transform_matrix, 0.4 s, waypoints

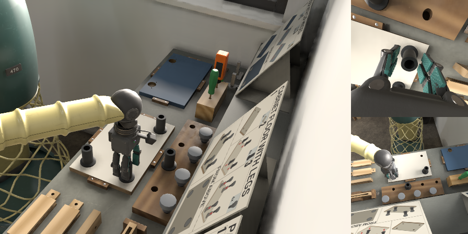R 747 -2 69, 1 1 -100, 27 -96 0, 54. Camera 1275 -552 894, -43 64 -63, 79 61 9
matrix: 0.963 0.268 0.006 0.747 0.268 -0.963 0.006 -0.002 0.008 -0.004 -1.000 0.069; gripper: 0.054

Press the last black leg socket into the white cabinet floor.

matrix: 0.963 0.268 0.005 0.756 0.268 -0.963 0.005 0.013 0.006 -0.004 -1.000 0.115
